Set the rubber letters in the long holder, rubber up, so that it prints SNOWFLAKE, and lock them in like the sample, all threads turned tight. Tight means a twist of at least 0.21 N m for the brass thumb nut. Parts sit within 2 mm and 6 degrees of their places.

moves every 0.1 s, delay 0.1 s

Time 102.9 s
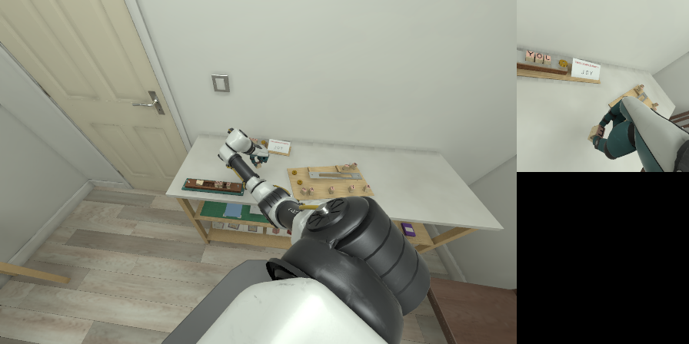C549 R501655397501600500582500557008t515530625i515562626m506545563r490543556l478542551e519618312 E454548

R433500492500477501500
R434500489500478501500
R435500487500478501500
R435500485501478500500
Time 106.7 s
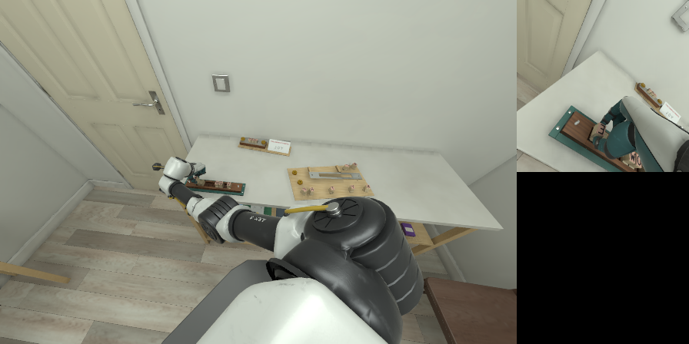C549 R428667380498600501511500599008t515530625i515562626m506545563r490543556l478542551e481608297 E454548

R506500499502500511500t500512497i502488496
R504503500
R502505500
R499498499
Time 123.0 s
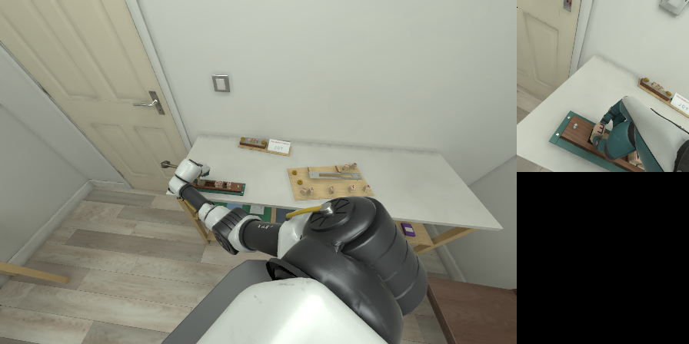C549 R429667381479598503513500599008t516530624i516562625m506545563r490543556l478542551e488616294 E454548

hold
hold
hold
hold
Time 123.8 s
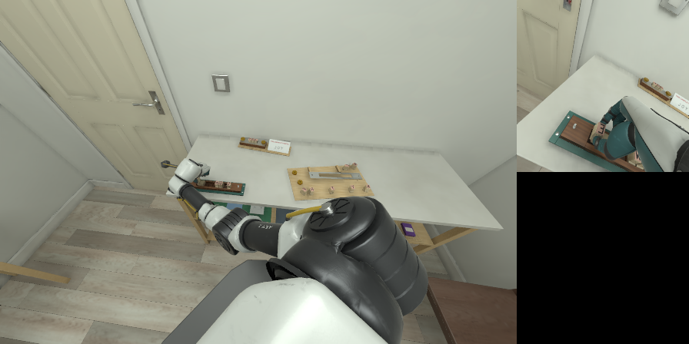C549 R429667381479598503513500599008t516530624i516562625m506545563r490543556l478542551e489616293 E454548

R500498499
hold
R501498499
hold
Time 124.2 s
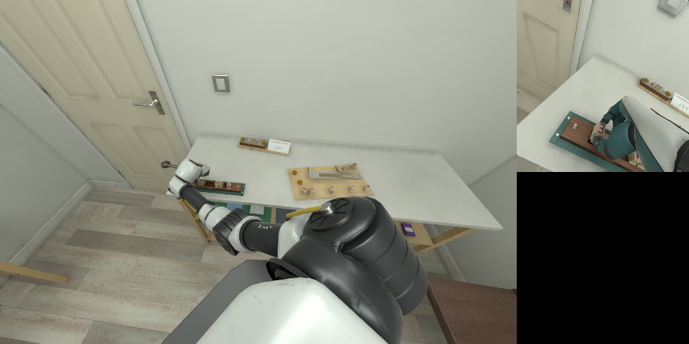C549 R429667381478598503514500599008t516530624i516562625m506545563r490543556l478542551e489616293 E454548

hold
hold
R500494498500500499500
R500491498
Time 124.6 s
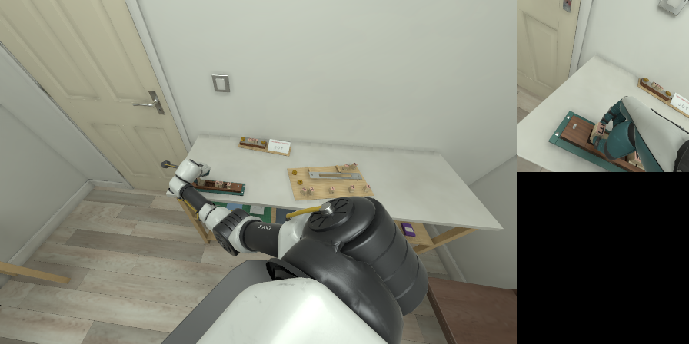C549 R429667381478598503514500599008t516530624i516562625m506545563r490543556l478542551e489616293 E454548

R499491499
hold
R500497499
hold
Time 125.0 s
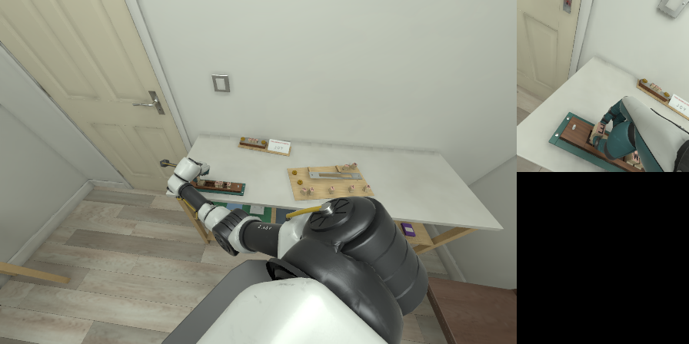C549 R429665381479598503513500599008t516530624i516562625m506545563r490543556l478542551e489616293 E454548

hold
hold
Rt503512497i501489497
hold
hold
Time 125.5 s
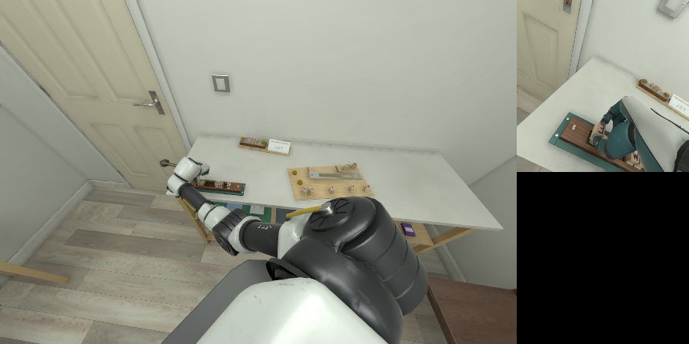C549 R429665381479598503513500599008t516530624i516562625m506545563r490543556l478542551e489616293 E454548

hold
R504492506t500512497i502488497
R509487515
R516487527
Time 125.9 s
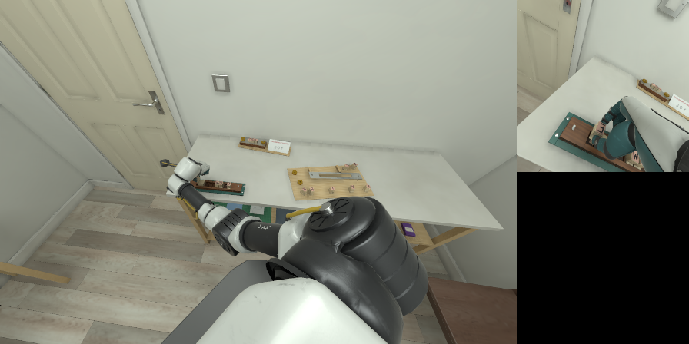C549 R430665381479598503513500599008t517531624i516563626m506545563r490543556l478542551e489616293 E454548

R522492533
R528497534500500499500
R531500530501500499500
R528507518
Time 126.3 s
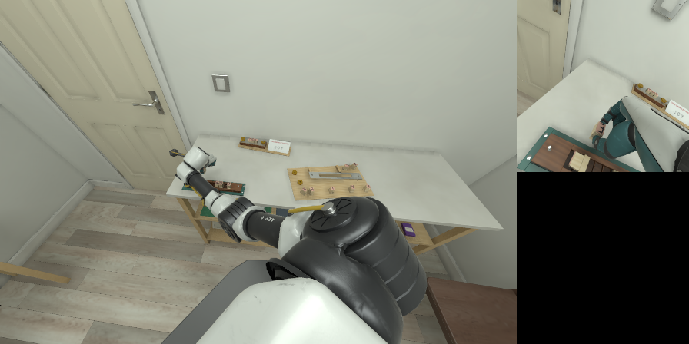C549 R437661393479598503513500599008t517531624i516563626m506545563r490543556l478542551e492613302 E454548

R521513507
R512519500
R505522498
R500520499
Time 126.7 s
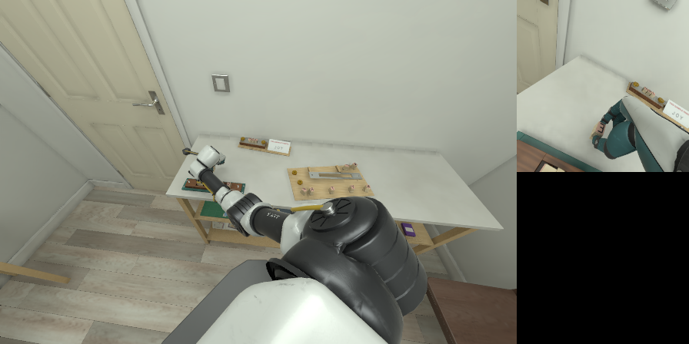C549 R446667398480598504513499599008t517531624i516563626m506545563r490543556l478542551e497614305 E454548

R499516499
R500508499t500511497i501487496
hold
hold
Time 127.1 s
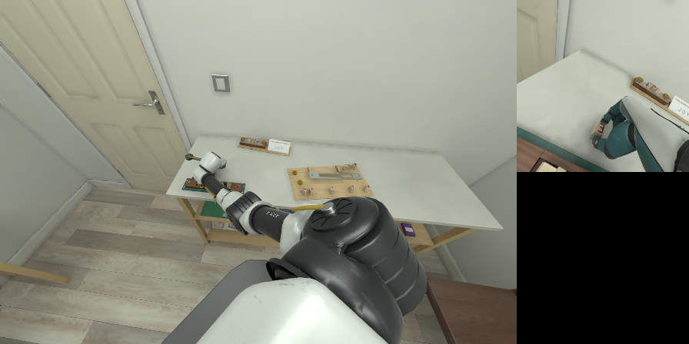C549 R446674398480598504513499599008t517531624i516563626m506545563r490543556l478542551e496613305 E454548

hold
hold
R500499499
R500501499
R500502499
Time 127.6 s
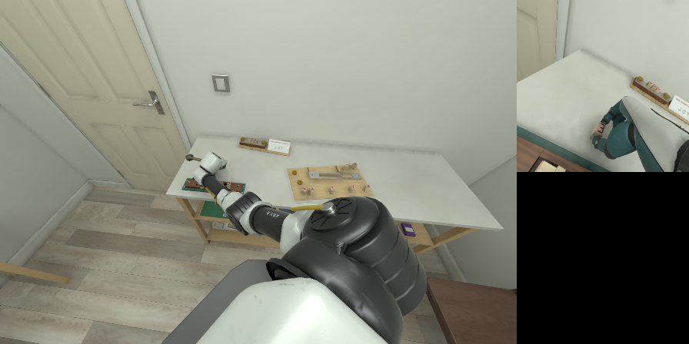C549 R446674398480598504513499599008t516531624i515563626m506545563r490543556l478542551e496614305 E454548

R500502498500501499500
R500502498t499511497
R500498499500500500500
hold
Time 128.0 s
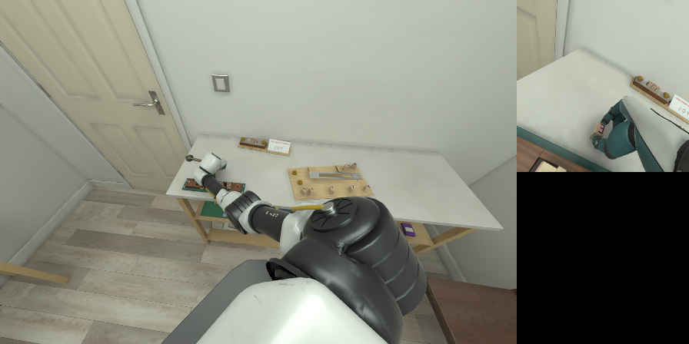C549 R446675399481598504514499599008t516530624i515562626m506545563r490543556l478542551e495613306 E454548

hold
hold
R500498498
hold
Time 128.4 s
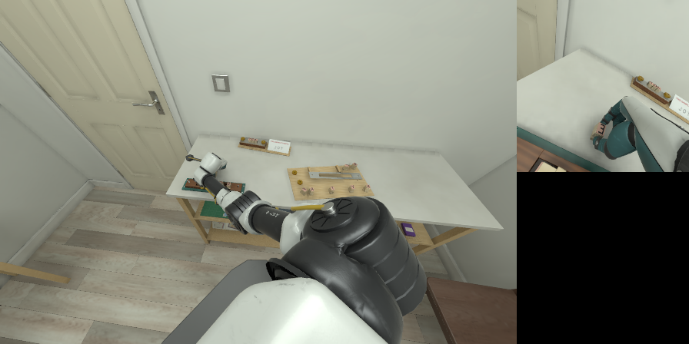C549 R446675399480598504514499599008t515530624i515562626m506545563r490543556l478542551e496613306 E454548

Rt500510497i501490497
Rt500504499i500496499
Rt500499500i500501500
Rt500497500i500503500
Rt500495500i500505500
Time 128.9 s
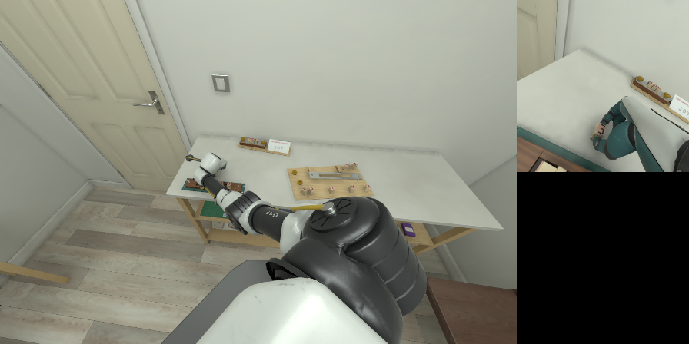C549 R446675398480598504514499599011t515528625i515564626m506545563r490543556l478542551e496613306 E454548

Rt500492500i500509500m500500502r500499502l501498502
Rt500495500i500506500m500499507r500498506l500498505
Rm500500507r500498504l501498505
Rm500500506r500497504l500500503
